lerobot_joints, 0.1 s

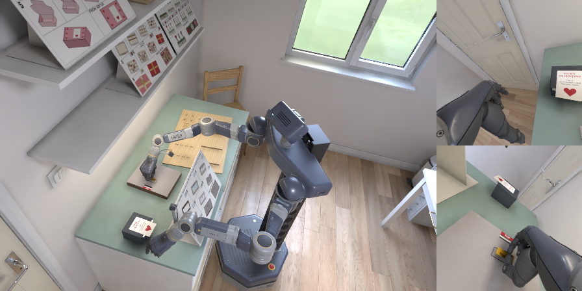R joints 36 77 -87 38 117 -58 -65, 669 -254 49, 4 5 -100, 59 80 7, 0, tips 17 36 107, 19 53 109, 7 45 64, -10 42 57, -22 41 52. L joints 42 98 -94 72 76 -57 50, 664 247 191, 3 -12 -99, -98 -20 -1, 62, tips 15 6 125, 15 -99 125, 6 -43 74, -9 -40 66, -21 -39 60. Torso joints 540. Base. Camera 664 842 1422, -24 -67 -70, -97 24 9
{"right_j1.pos": 35.7, "right_j2.pos": 76.9, "right_j3.pos": -87.5, "right_j4.pos": 37.6, "right_j5.pos": 116.8, "right_j6.pos": -58.4, "right_j7.pos": -64.8, "right_grip.pos": 0, "right_thumb_x.pos": 17.4, "right_thumb_y.pos": 36.2, "right_thumb_z.pos": 106.9, "right_index_x.pos": 18.8, "right_index_y.pos": 53.0, "right_index_z.pos": 108.8, "right_middle_x.pos": 6.6, "right_middle_y.pos": 44.6, "right_middle_z.pos": 64.0, "right_ring_x.pos": -10.4, "right_ring_y.pos": 41.7, "right_ring_z.pos": 57.4, "right_little_x.pos": -21.6, "right_little_y.pos": 40.8, "right_little_z.pos": 52.4, "left_j1.pos": 42.4, "left_j2.pos": 97.9, "left_j3.pos": -93.5, "left_j4.pos": 71.6, "left_j5.pos": 76.0, "left_j6.pos": -57.3, "left_j7.pos": 49.8, "left_grip.pos": 65, "left_thumb_x.pos": 14.9, "left_thumb_y.pos": 5.9, "left_thumb_z.pos": 124.5, "left_index_x.pos": 15.2, "left_index_y.pos": -99.5, "left_index_z.pos": 125.3, "left_middle_x.pos": 6.4, "left_middle_y.pos": -43.4, "left_middle_z.pos": 74.1, "left_ring_x.pos": -9.5, "left_ring_y.pos": -39.7, "left_ring_z.pos": 66.2, "left_little_x.pos": -21.4, "left_little_y.pos": -38.8, "left_little_z.pos": 59.6, "t1.pos": 540.1, "forward.pos": 0.0, "left.pos": 0.0, "turn_left.pos": 0.0}

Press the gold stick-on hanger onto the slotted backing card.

{"right_j1.pos": 36.2, "right_j2.pos": 76.4, "right_j3.pos": -89.0, "right_j4.pos": 38.5, "right_j5.pos": 117.4, "right_j6.pos": -56.6, "right_j7.pos": -64.1, "right_grip.pos": 0, "right_thumb_x.pos": 17.8, "right_thumb_y.pos": 40.3, "right_thumb_z.pos": 105.2, "right_index_x.pos": 19.2, "right_index_y.pos": 48.4, "right_index_z.pos": 106.2, "right_middle_x.pos": 6.6, "right_middle_y.pos": 44.7, "right_middle_z.pos": 64.0, "right_ring_x.pos": -10.6, "right_ring_y.pos": 41.9, "right_ring_z.pos": 57.1, "right_little_x.pos": -21.2, "right_little_y.pos": 40.7, "right_little_z.pos": 52.3, "left_j1.pos": 42.4, "left_j2.pos": 97.9, "left_j3.pos": -93.5, "left_j4.pos": 71.6, "left_j5.pos": 76.1, "left_j6.pos": -57.3, "left_j7.pos": 49.7, "left_grip.pos": 65, "left_thumb_x.pos": 15.3, "left_thumb_y.pos": 6.1, "left_thumb_z.pos": 124.6, "left_index_x.pos": 15.4, "left_index_y.pos": -99.7, "left_index_z.pos": 125.5, "left_middle_x.pos": 6.4, "left_middle_y.pos": -44.0, "left_middle_z.pos": 74.1, "left_ring_x.pos": -9.5, "left_ring_y.pos": -39.7, "left_ring_z.pos": 66.3, "left_little_x.pos": -21.3, "left_little_y.pos": -38.8, "left_little_z.pos": 59.6, "t1.pos": 539.7, "forward.pos": 0.0, "left.pos": 0.1, "turn_left.pos": 0.0}
